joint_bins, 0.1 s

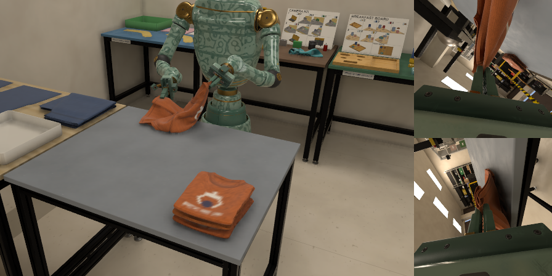R joints 38 18 -48 89 -16 -40 -16, 655 -66 69, 94 27 -20, -21 1 -98, 4. L joints 38 19 -25 102 12 -54 -107, 681 179 180, 97 -13 -21, 2 89 -46, 4. Torso joints 281. Base. Camera 2030 778 686, -81 -36 -45, -42 91 3

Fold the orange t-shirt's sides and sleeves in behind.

131 129 127 132 136 122 125 8 127 124 135 130 129 121 135 0 128 128 128 128
